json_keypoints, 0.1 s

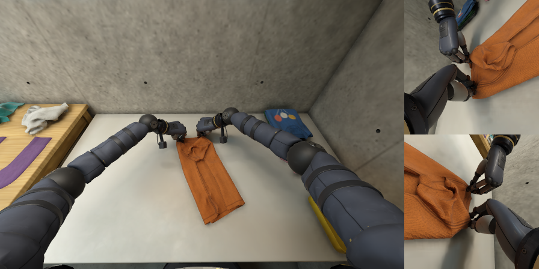R 666 -8 28, 28 3 -96, 13 99 7, 0, tips 14 48 124, 24 58 127, 4 46 125, -12 47 121, -27 49 109. L 634 111 29, 19 1 -98, -43 90 -7, 0, tips 13 -42 125, 23 -52 126, 6 -48 126, -13 -46 122, -27 -49 109. Base. Head 0 49. Camera 129 0 647, 66 0 -75, 0 -100 0
{"right": {"points": [632.7, -11.5, 143.6, 664.8, -17.9, 27.8, 667.5, 1.8, 29.1], "thumb": [14.2, 48.4, 123.7], "index": [24.2, 58.0, 126.8], "middle": [3.8, 45.9, 124.7], "ring": [-12.5, 46.8, 121.2], "little": [-27.2, 49.3, 108.9]}, "left": {"points": [611.7, 109.4, 147.0, 629.7, 119.5, 28.4, 638.2, 101.5, 29.8], "thumb": [13.3, -42.3, 124.5], "index": [22.6, -51.9, 126.2], "middle": [6.0, -47.9, 125.7], "ring": [-12.5, -46.4, 122.0], "little": [-27.2, -48.7, 109.2]}, "base": [0.0, 0.0, 0.000], "head": [-0.001, 0.850]}

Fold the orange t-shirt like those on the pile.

{"right": {"points": [633.8, -26.9, 143.4, 665.3, -35.6, 27.5, 669.4, -15.9, 28.9], "thumb": [19.6, 83.2, 103.7], "index": [19.1, 33.3, 115.4], "middle": [4.8, 36.6, 119.2], "ring": [-12.5, 47.2, 121.1], "little": [-27.1, 49.2, 108.9]}, "left": {"points": [621.4, 95.3, 147.4, 640.0, 104.0, 28.8, 647.2, 85.4, 30.2], "thumb": [20.3, -80.1, 103.3], "index": [18.4, -28.5, 114.7], "middle": [4.8, -37.1, 119.4], "little": [-27.1, -49.4, 109.2]}}
